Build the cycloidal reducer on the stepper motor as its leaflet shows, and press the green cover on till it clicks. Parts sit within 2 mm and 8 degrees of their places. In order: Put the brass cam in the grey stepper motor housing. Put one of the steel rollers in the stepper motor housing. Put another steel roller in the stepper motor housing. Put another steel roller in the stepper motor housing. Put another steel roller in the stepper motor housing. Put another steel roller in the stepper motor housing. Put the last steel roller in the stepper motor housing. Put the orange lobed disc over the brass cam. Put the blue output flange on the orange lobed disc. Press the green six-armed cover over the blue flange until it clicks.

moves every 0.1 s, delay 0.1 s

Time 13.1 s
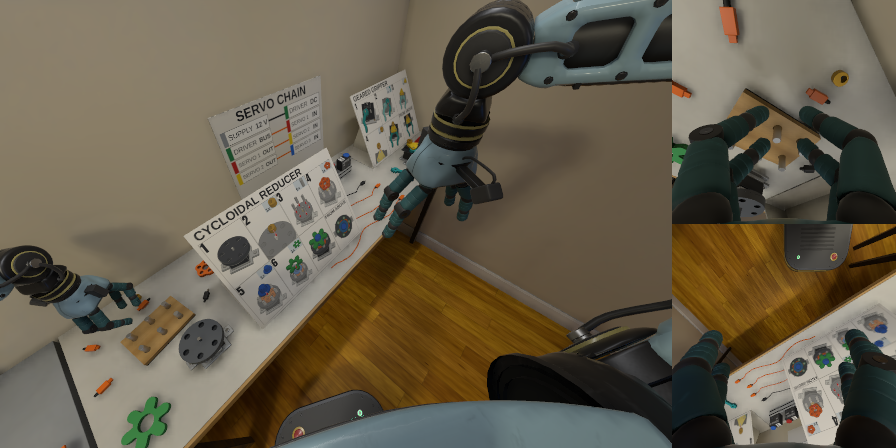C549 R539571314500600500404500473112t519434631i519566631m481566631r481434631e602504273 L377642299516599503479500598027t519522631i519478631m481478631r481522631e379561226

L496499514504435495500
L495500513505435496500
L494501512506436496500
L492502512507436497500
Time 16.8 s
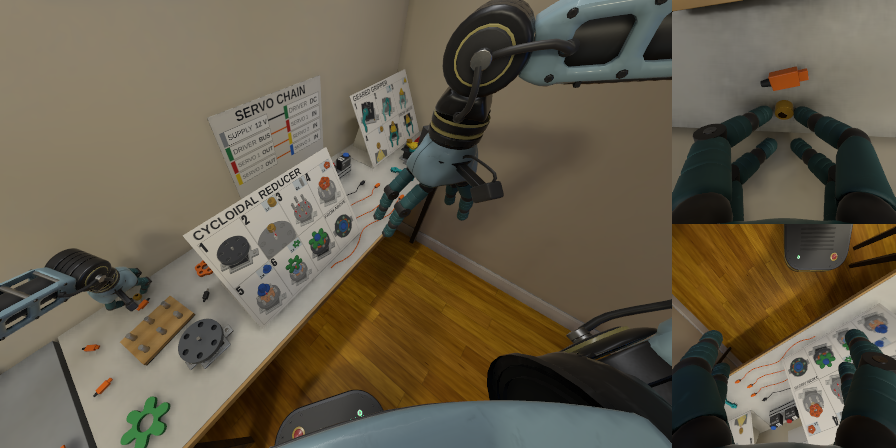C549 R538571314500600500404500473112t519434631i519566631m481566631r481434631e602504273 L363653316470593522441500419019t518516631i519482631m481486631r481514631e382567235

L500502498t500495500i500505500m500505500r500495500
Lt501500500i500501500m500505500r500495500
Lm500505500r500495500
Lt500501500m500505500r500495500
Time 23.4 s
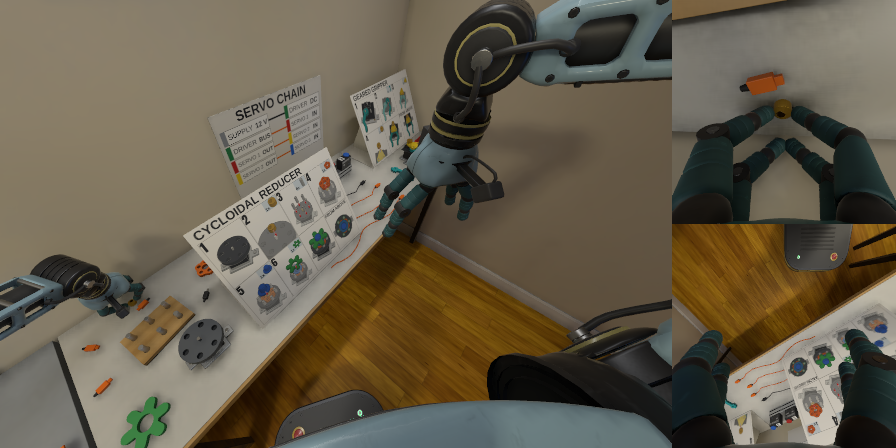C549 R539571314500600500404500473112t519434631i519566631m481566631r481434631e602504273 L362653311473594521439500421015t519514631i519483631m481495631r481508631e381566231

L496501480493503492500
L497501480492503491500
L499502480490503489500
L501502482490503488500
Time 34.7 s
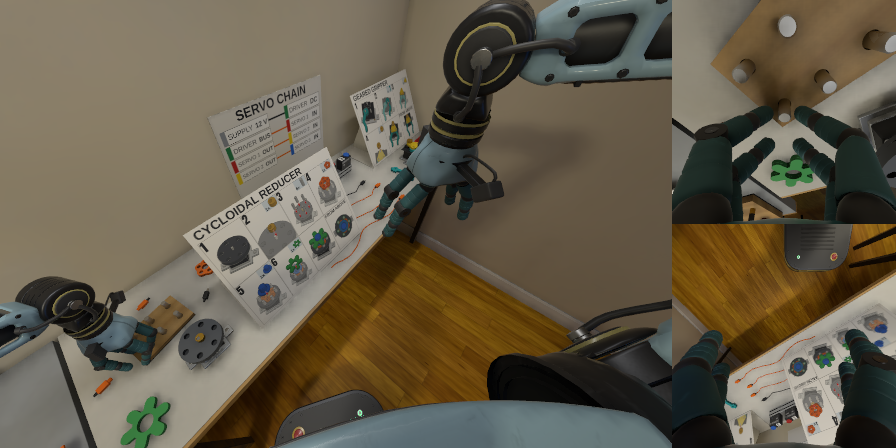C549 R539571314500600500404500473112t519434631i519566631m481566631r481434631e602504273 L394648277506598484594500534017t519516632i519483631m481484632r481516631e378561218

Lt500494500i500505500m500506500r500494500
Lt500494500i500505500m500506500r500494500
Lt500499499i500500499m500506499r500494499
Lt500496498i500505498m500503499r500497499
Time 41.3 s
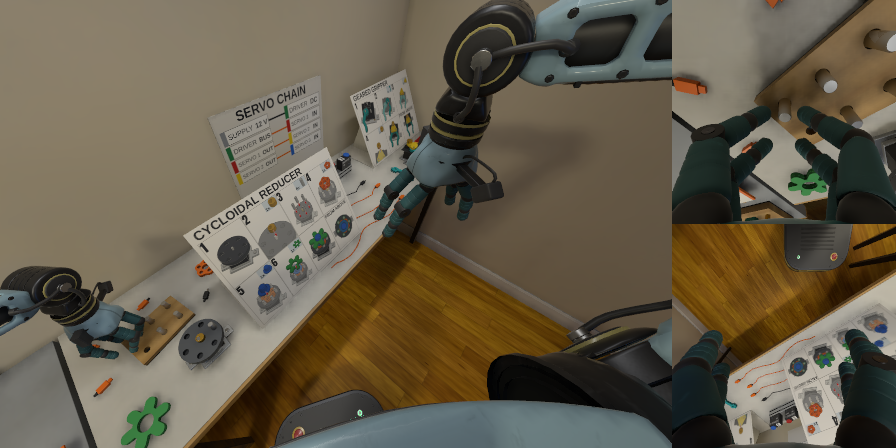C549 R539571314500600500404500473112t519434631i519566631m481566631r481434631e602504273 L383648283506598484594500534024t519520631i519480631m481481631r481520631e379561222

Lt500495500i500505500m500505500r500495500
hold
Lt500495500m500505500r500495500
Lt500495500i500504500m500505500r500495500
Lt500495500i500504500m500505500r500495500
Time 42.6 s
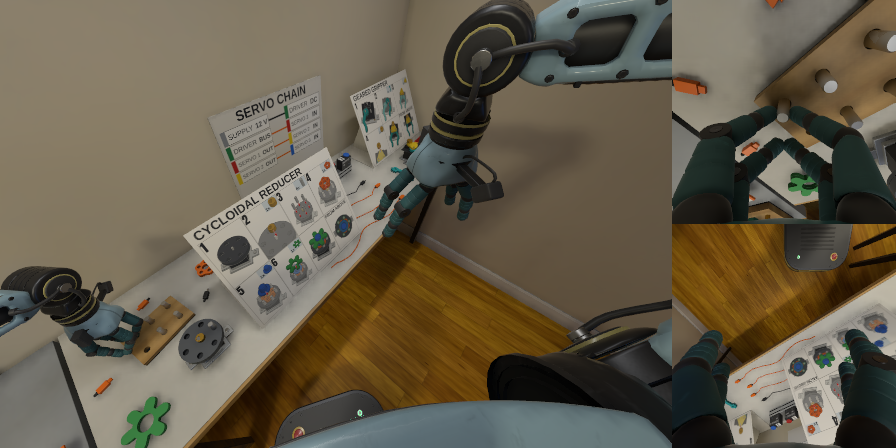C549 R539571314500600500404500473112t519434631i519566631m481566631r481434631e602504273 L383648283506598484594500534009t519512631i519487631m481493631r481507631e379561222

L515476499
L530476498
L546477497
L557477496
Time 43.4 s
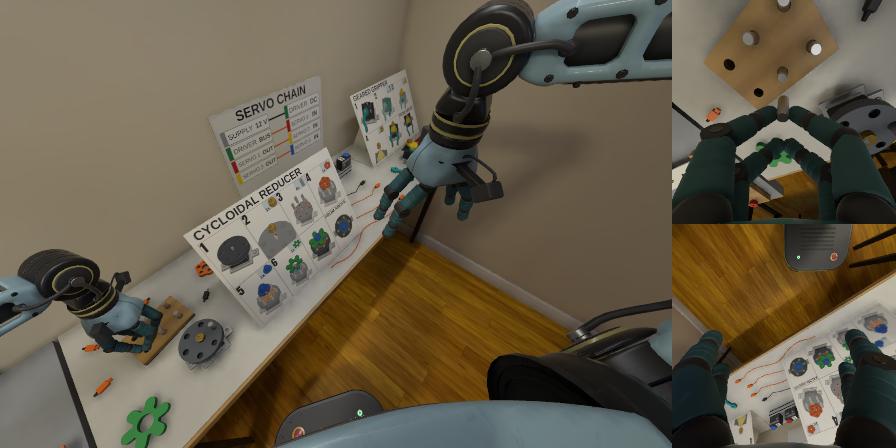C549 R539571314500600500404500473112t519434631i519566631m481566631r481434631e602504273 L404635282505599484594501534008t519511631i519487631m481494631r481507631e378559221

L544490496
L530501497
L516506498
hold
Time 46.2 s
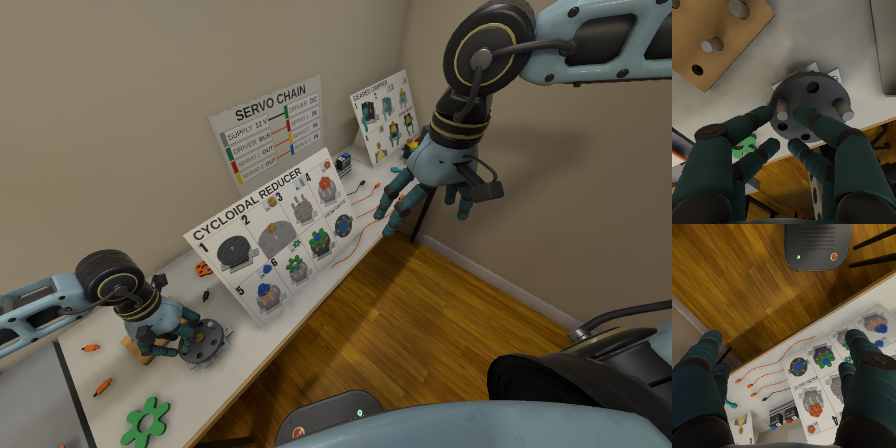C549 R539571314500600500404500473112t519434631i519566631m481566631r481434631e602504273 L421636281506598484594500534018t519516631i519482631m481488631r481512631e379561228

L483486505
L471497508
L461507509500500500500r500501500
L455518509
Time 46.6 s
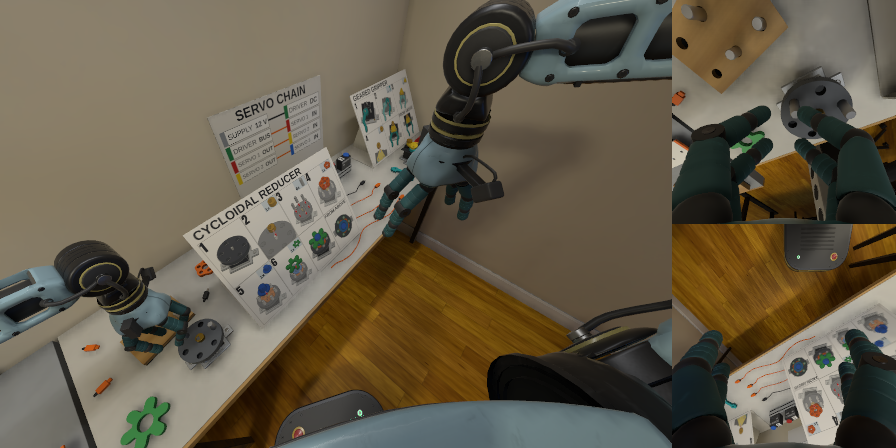C549 R538571314500600500404500473112t519434631i519566631m481566631r481434631e602504273 L416632283506598484594500535024t519520631i519480631m481481631r481519631e379559226

L454524509
L461526507
L472524505
L484517503
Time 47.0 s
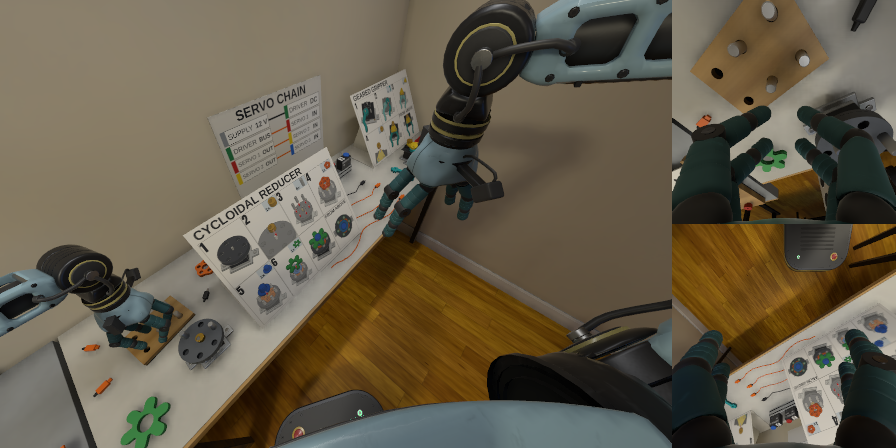C549 R539571314500600500404500473112t519434631i519566631m481566631r481434631e602504273 L402639286507598483594499535024t519520631i519480631m481481631r481519631e379560225

hold
hold
L499501499
hold
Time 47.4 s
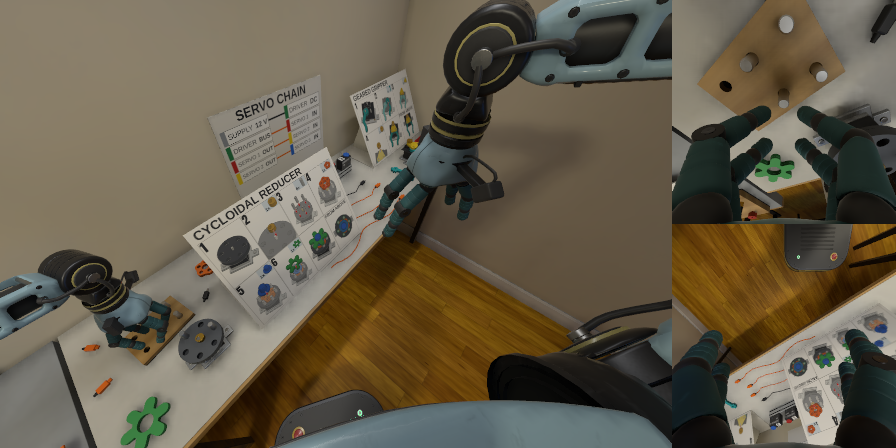C549 R539571314500600500404500473112t519434631i519566631m481566631r481434631e602504273 L400643286506598484594500534024t519520631i519480631m481481631r481519631e379561226

hold
L500505499
L500511500
L500515500
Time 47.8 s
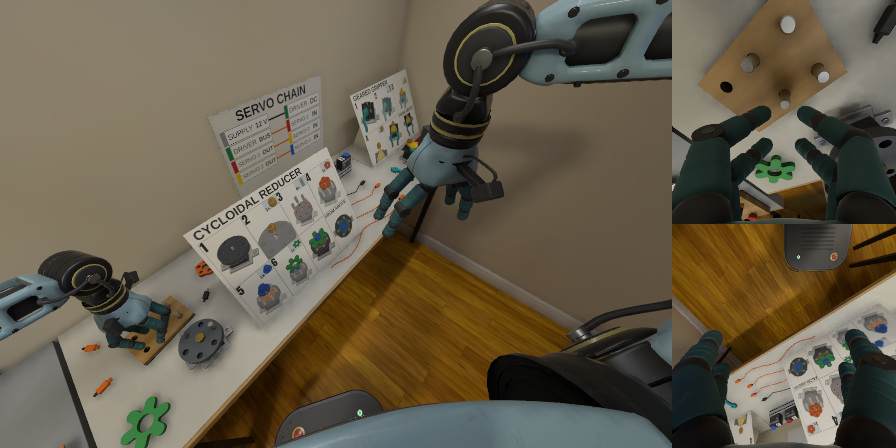C549 R539571314500600500404500473112t519434631i519566631m481566631r481434631e602504273 L399643286506599484594500534024t519520631i519480631m481481631r481519631e379561226

L500515499e501501506
L501510499
L501505499
hold
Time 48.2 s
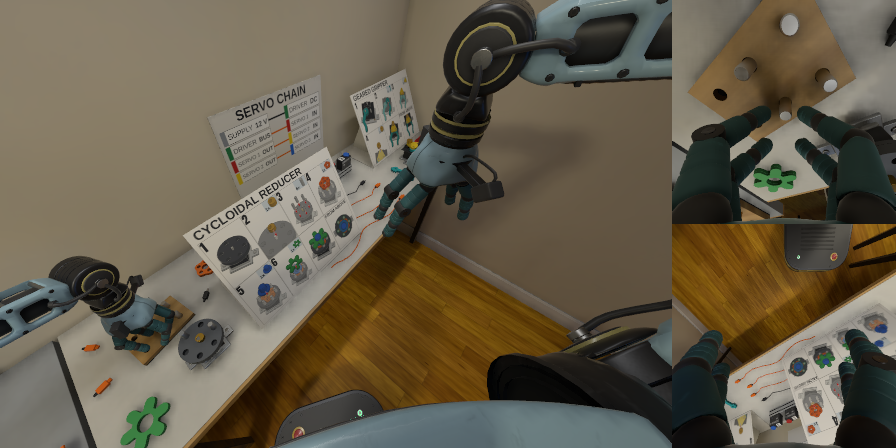C549 R539571314500600500404500473112t519434631i519566631m481566631r481434631e602504273 L399648286506598484594500534024t519520631i519480631m481481631r481519631e379562227

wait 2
Lt500495500i500505500m500505500r500495500
hold
Lt500495500i500505500m500505500r500495500
Lt500495500i500505500m500505500r500495500
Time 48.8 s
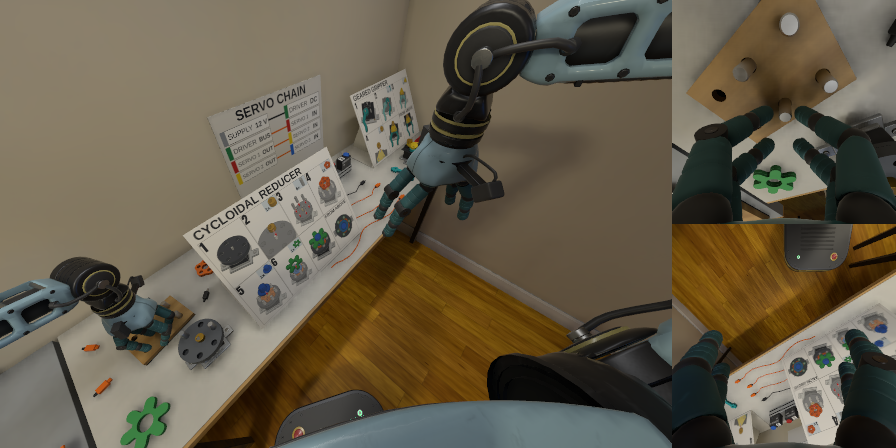C549 R539571314500600500404500473112t519434631i519566631m481566631r481434631e602504273 L399648286506599484594500534017t519516631i519483631m481484631r481516631e379562227

Lt500495500i500505500m500505500r500495500
Lt500495500i500505500m500505500r500495500
Lt500500499i500501500m500505500r500495500
Lt500500499i500500499m500505500r500495500
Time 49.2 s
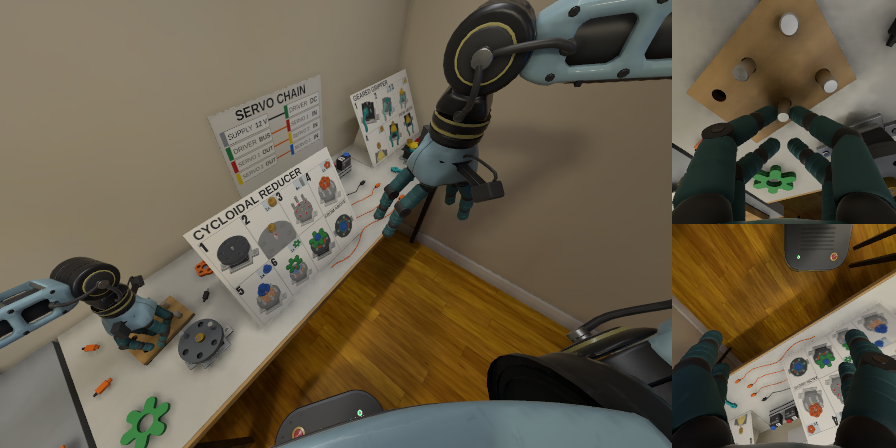C549 R539571314500600500404500473112t519434631i519566631m481566631r481434631e602504273 L399648286506599484594500534009t519512632i519487632m481489631r481511631e379562227

Lm500505500r500495500
Lt500496499i500506498m500502499r500497499
L501498499i500508498m500503498r500497498
L501489499t500496499
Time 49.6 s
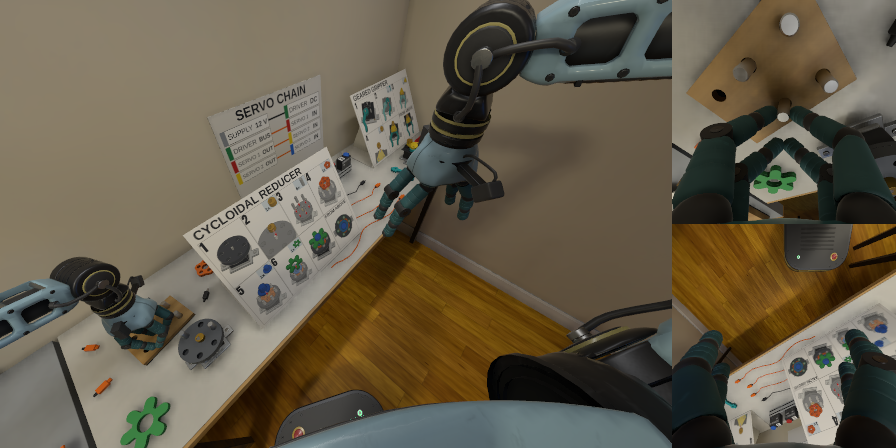C549 R539571314500600500404500473112t519434631i519566631m481566631r481434631e602504273 L399648286506599484594500534010t519513631i519486631m481493631r481507632e379562227

L503478500500501500500r500497498
L514468499
L528462499
L544461499500501500500
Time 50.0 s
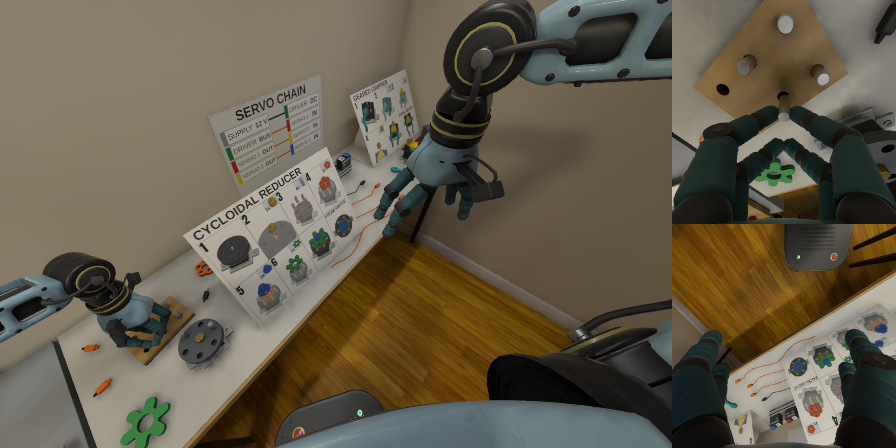C549 R539571314500600500404500473112t519434631i519566631m481566631r481434631e602504273 L400643286506599484594500534008t519512631i519488631m481493630r481506630e379561226

L554463500
L558470501
L556479502
L544494501499499500500
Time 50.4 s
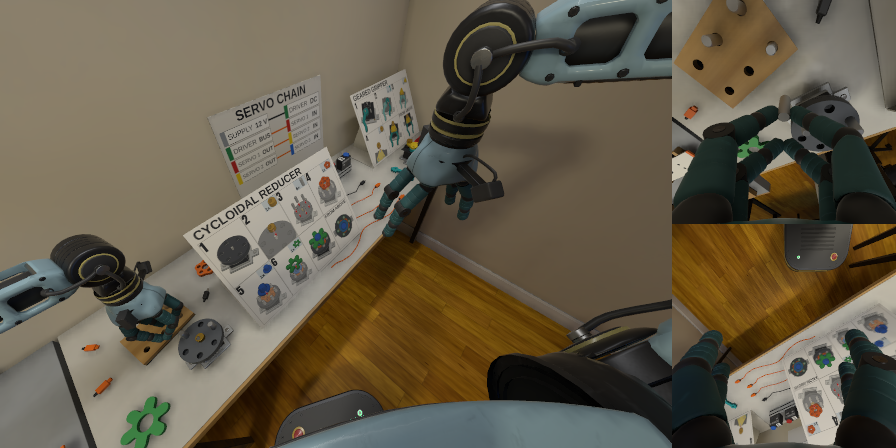C549 R538571314500600500404500473112t519434631i519566631m481566631r481434631e602504273 L414632287505599484594500533008t519512631i519488631m481493630r481506630e379559229

L530506501
L516510500
L508507499
hold
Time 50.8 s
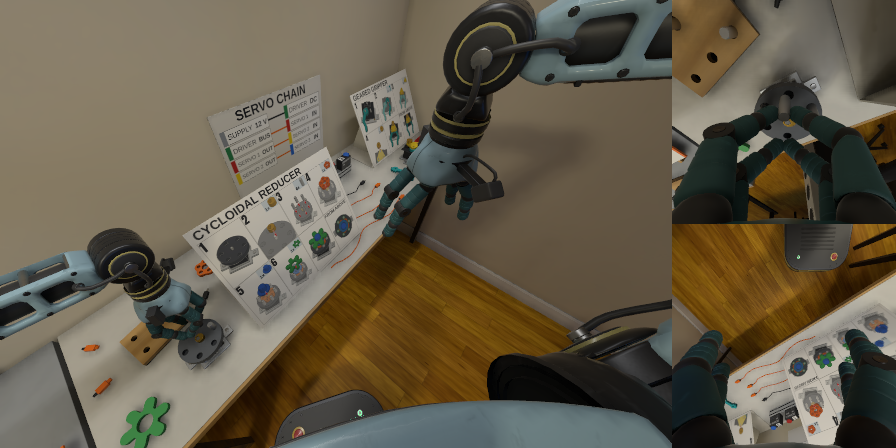C549 R538571314500600500404500473112t519434631i519566631m481566631r481434631e602504272 L426631288505598483594501534008t519512631i519488631m481493630r481507630e381560235

hold
hold
hold
L500502499
L500505499
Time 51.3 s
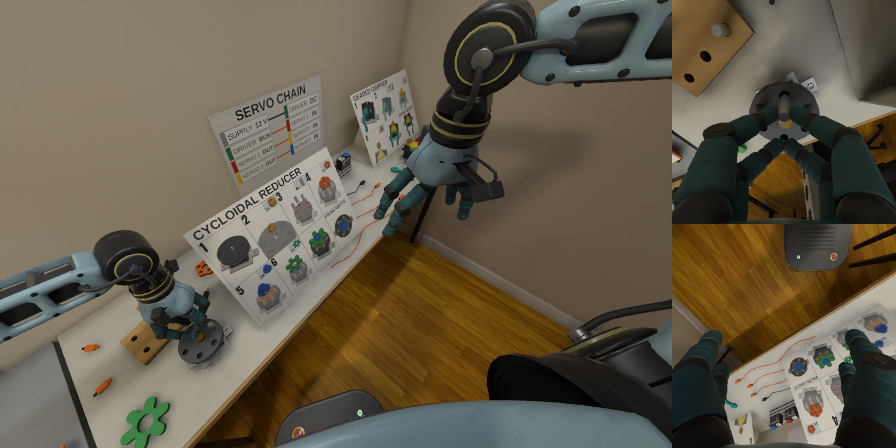C549 R539571314500600500404500473112t519434631i519566631m481566631r481434631e602504273 L426632287506598483594500534008t519512631i519488631m481493630r481507630e381561235

L500507499
L500507500
L500506500
L500506500
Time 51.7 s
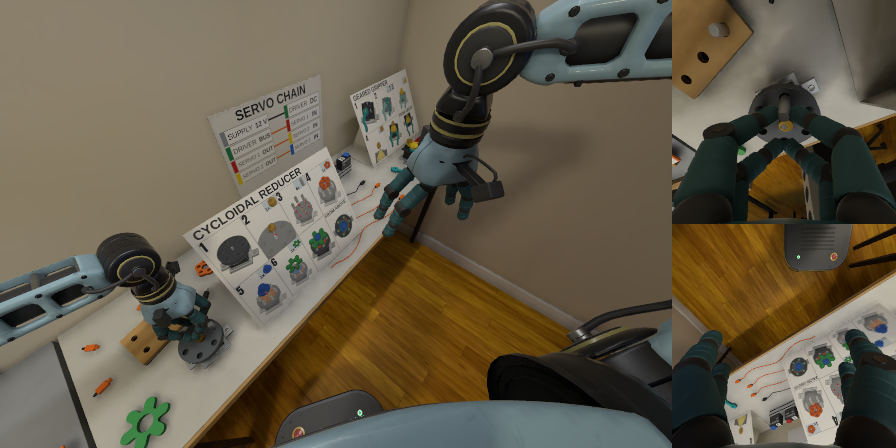C549 R539571314500600500404500473112t519434631i519566631m481566631r481434631e602504273 L426634287506598483594500534008t519512631i519488631m481493630r481507630e381561236

L501506499
L501506499
hold
hold
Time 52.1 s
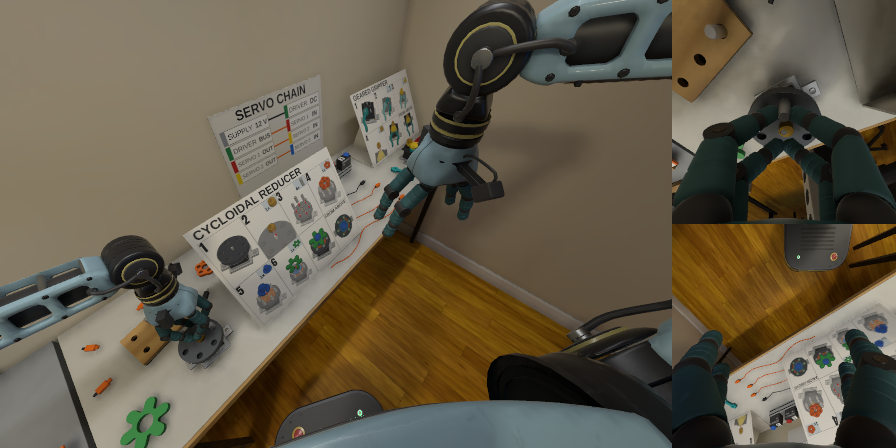C549 R539571314500600500404500473112t519434631i519566631m481566631r481434631e602504273 L426636288506598483594500534008t519512631i519488631m481493630r481507630e381562236

hold
Lt500497499i500504499r500498499
Lt500499500i500501500m500501500r500499500
L500499499t500501500i500499500m500499500r500501500
L500497499t500503500i500497500m500497500r500503500
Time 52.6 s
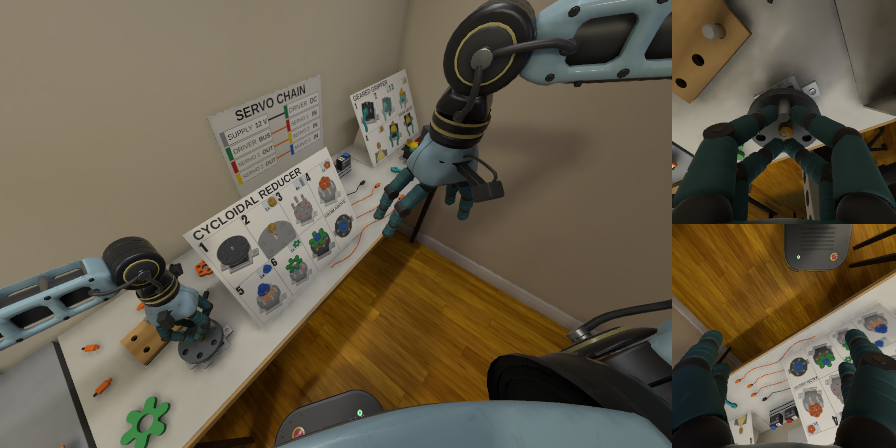C549 R538571314500600500404500473112t519434631i519566631m481566631r481434631e602504273 L426637288506598484594500534009t519512631i519488632m481493631r481507631e381562236

L500490499t500505500i500495500m500495500r500505500
L499482499t500508499i500493499m500489500r500511500
L489481501t500505499i500495499
L477485503t500502500
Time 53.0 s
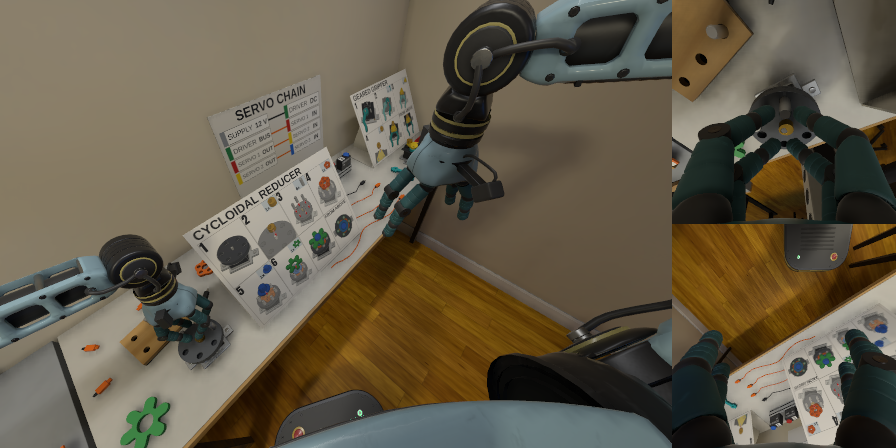C549 R539571314500600500404500473112t519434631i519566631m481566631r481434631e602504272 L426635288506598484594500534016t519516631i519484632m481489631r481510631e381561235

L461493506e495492485
L449501507r500502500e496494486
L441509507e496496485
L438516508e498501490
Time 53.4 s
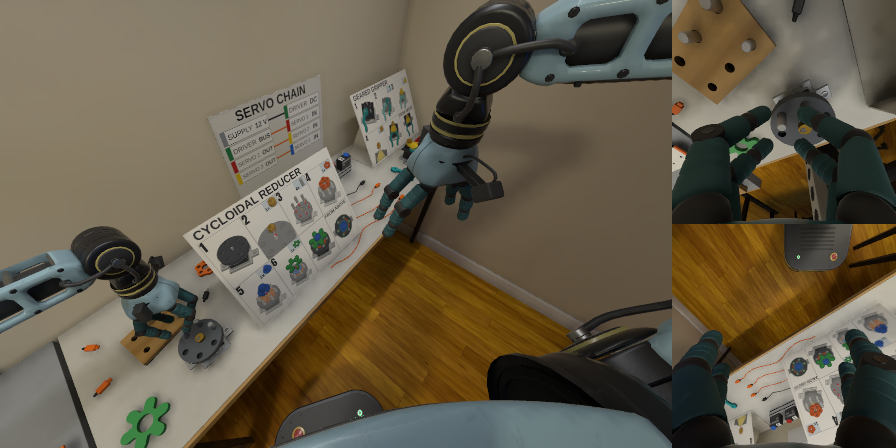C549 R538571314500600500404500473112t519434631i519566631m481566631r481434631e602504273 L417631289506598484594500534024t519520631i519480631m481481631r481519631e380559232

L438520507e499502494
L442523506
L452523505
L464521503
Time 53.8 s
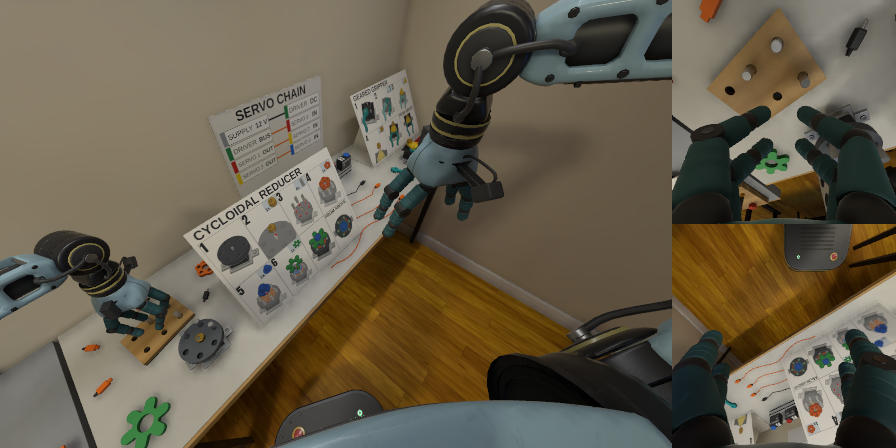C549 R539571314500600500404500473112t519434631i519566631m481566631r481434631e602504273 L398637292507598483594500534024t519520631i519480631m481481631r481520631e379560229

L479515502
hold
L497503500
hold
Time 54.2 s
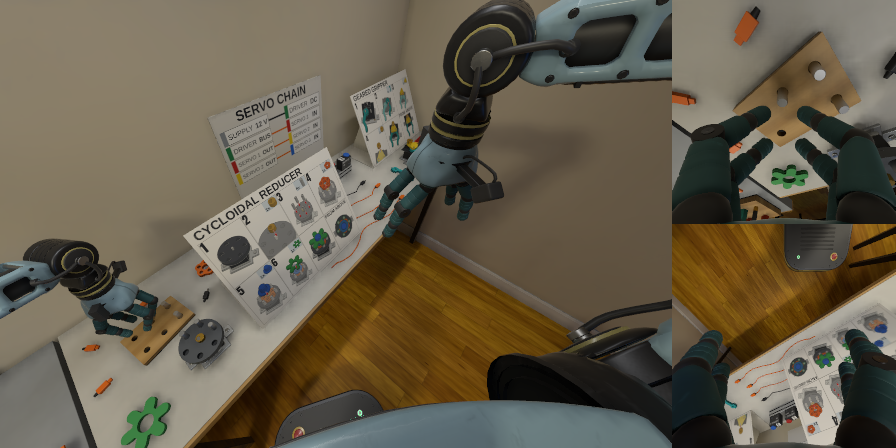C549 R539571314500600500404500473112t519434631i519566631m481566631r481434631e602504273 L389642292506598483594500534024t519520631i519480631m481481631r481520631e380561230

hold
hold
L501505499
L501511499
L501515499
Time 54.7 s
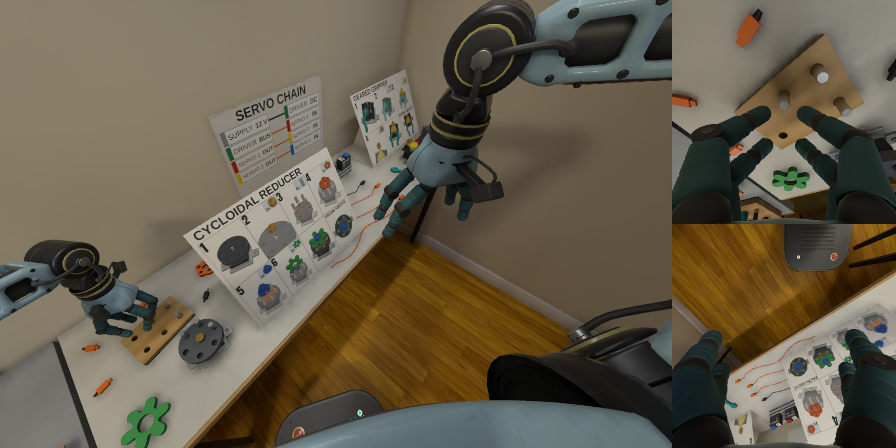C549 R539571314500600500404500473112t519434631i519566631m481566631r481434631e602504273 L388644293506598484594500534024t519520631i519480631m481481631r481520631e380561230

L500515499
L500511499
hold
hold
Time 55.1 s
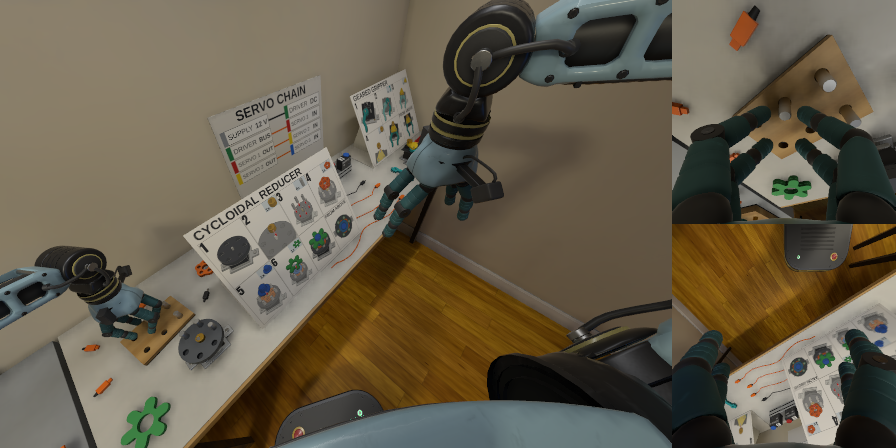C549 R539571314500600500404500473112t519434631i519566631m481566631r481434631e602504273 L388648293506598483594500534024t519520631i519480631m481481631r481520631e380563231

L501500499
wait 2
Lt500495500i500504500m500504500r500496500
hold
Lt500495500i500504500m500504500r500496500
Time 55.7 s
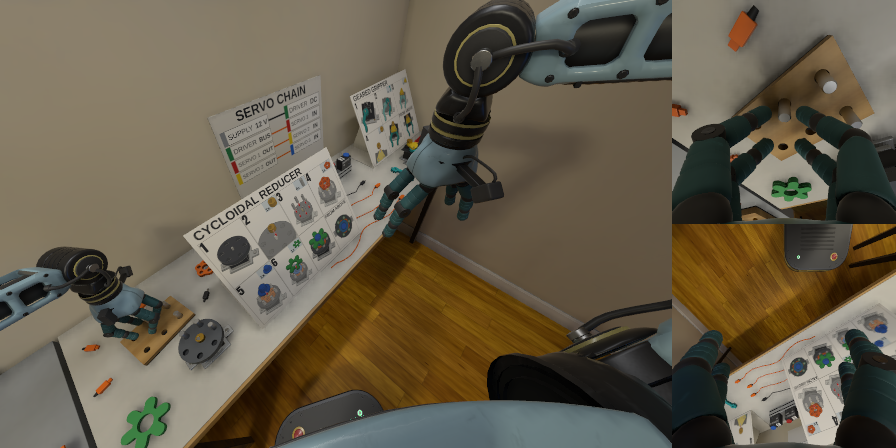C549 R539571314500600500404500473112t519434631i519566631m481566631r481434631e602504273 L388648293506598484594500534020t519517631i519482631m481483631r481518631e380563232

Lt500495500i500504500m500504500r500496500
Lt500495500i500504500m500504500r500496500
Lt500495500i500504500m500504500r500496500
Lt500499500i500499500m500504500r500496500
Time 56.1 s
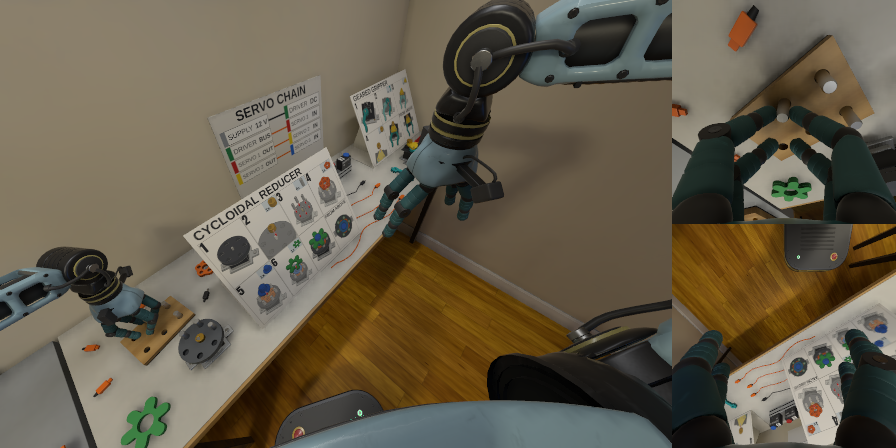C549 R539571314500600500404500473112t519434631i519566631m481566631r481434631e602504273 L388648293506598484594500534010t519512631i519486631m481487631r481513631e380563232

Lm500504501r500496501
Lm500504500r500496500
Li500501500m500505500r500495500
Lt500499500i500501500m500503500
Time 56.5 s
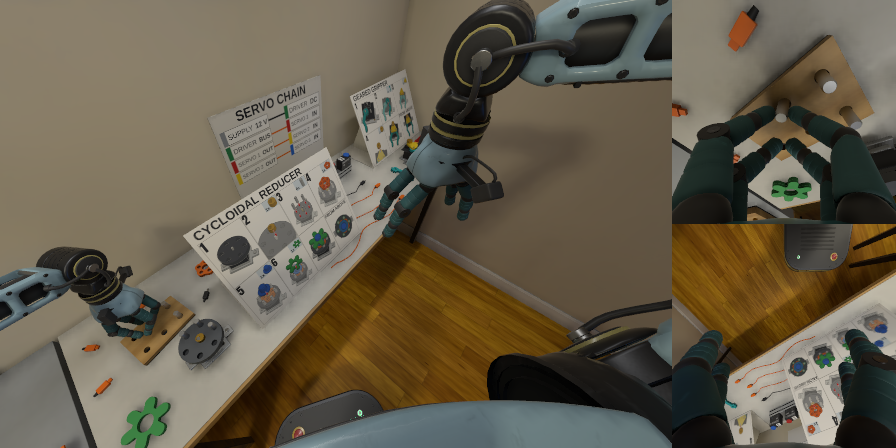C549 R539571314500600500404500473112t519434631i519566631m481566631r481434631e602504273 L388648293506598484594500534011t519511631i519484631m481492631r481509631e380563232

Lt500496498i500506498m500504498r500496498
L501494499
L501484499t500495499i500506498m500504498r500496498
L507475496501500499500t500496499
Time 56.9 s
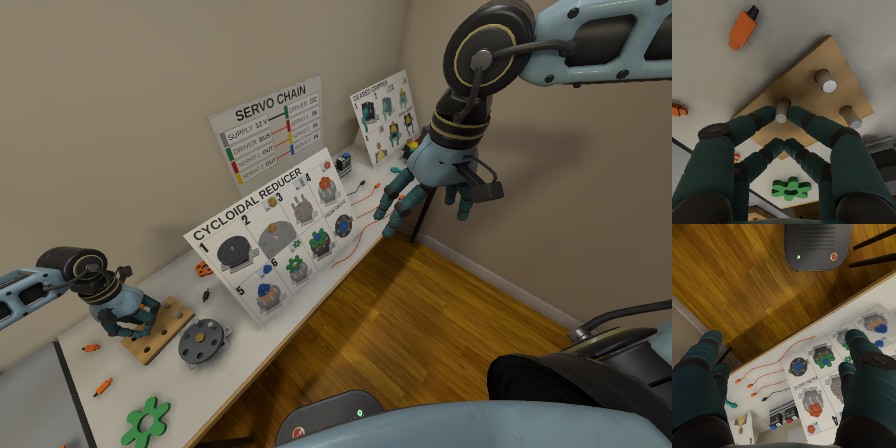C549 R539571314500600500404500473112t519434631i519566631m481566631r481434631e602504273 L388648292506598484594500534009t519510631i519485631m481494631r481507631e380563231

L518470490
L531469481
L544470474
L552471469
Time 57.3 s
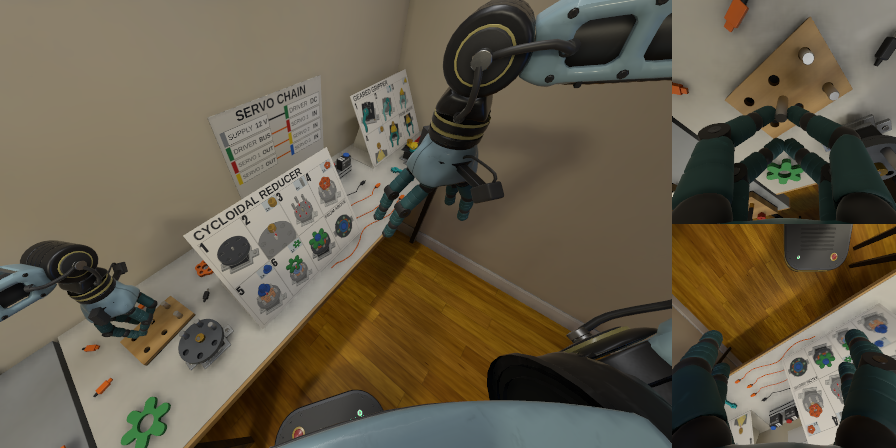C549 R539571314500600500404500473112t519434631i519566631m481566631r481434631e602504273 L394639289506599485594499534008t519510631i519485631m481494631r481507631e379560227

L556473466
L559475465
L562479466
L562485469
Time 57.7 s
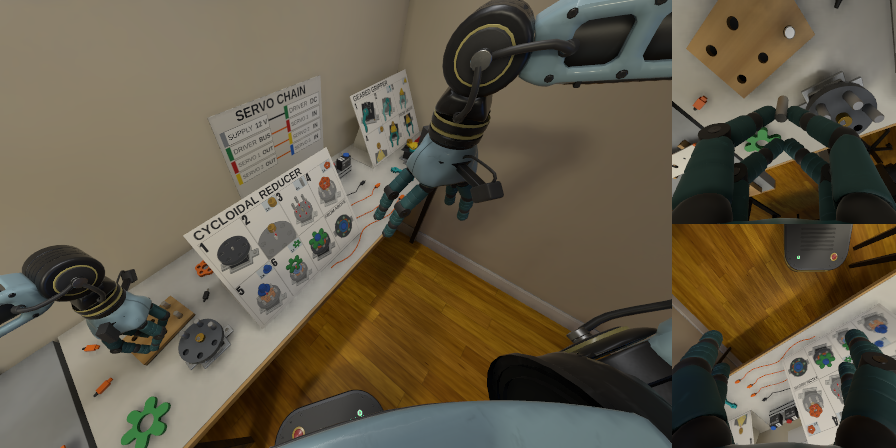C549 R539571314500600500404500473112t519434631i519566631m481566631r481434631e602504273 L411631280506599485594500534008t519510631i519485631m481494631r481507631e378558220

L559492474
L549501481e503503519
L535512488
L522515493
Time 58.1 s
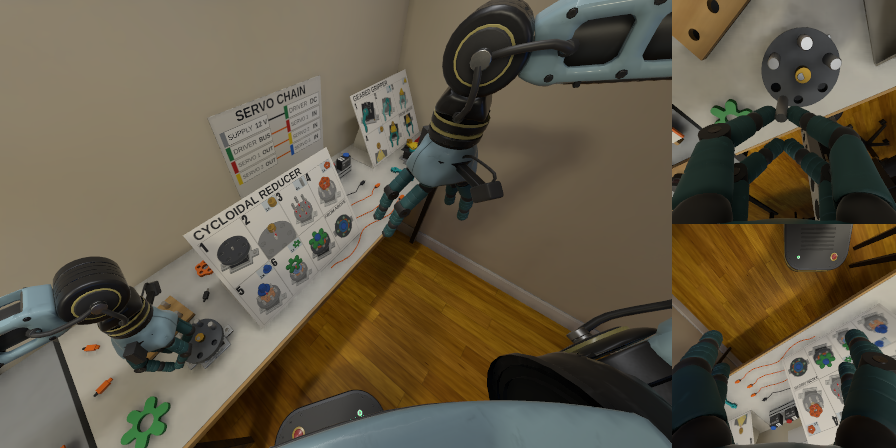C549 R538571315500600500404500473112t519434631i519566631m481566631r481434631e602504273 L428629273506599485594500534008t519510631i519485631m481494631r481507631e378559222

L511512496
hold
hold
hold
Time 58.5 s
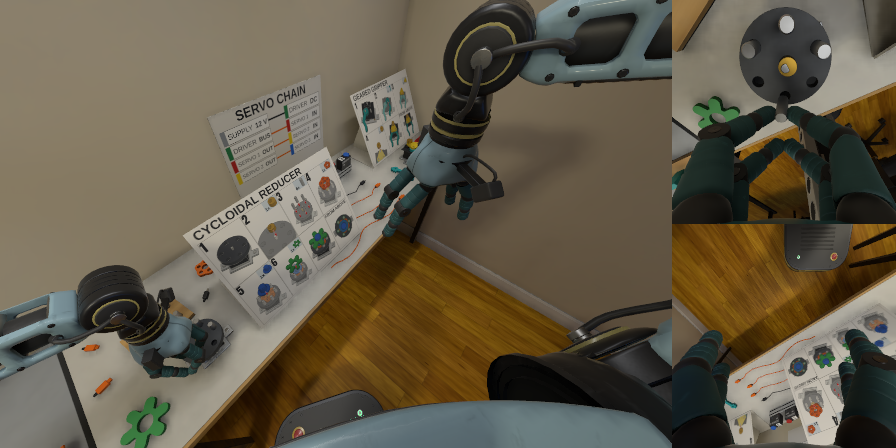C549 R538571314500600500404500473112t519434631i519566631m481566631r481434631e602504273 L432632272506599484594499534008t519510631i519485631m481494631r481507631e379560225

hold
L501502500
L502504501500500501500
L502506501
L501506500
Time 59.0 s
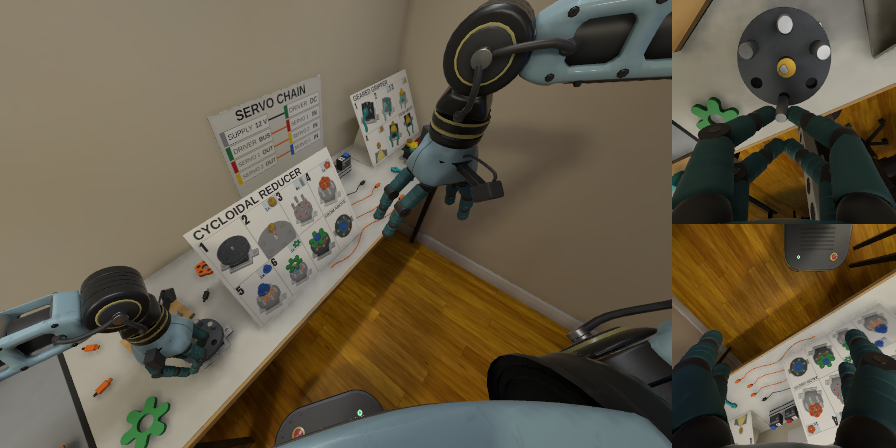C549 R538571314500600500404500473112t519434631i519566631m481566631r481434631e602504273 L432633272506599484594500534008t519510631i519485631m481494631r481507631e379560226

L501507499
L501507499
L501507499
L501506500
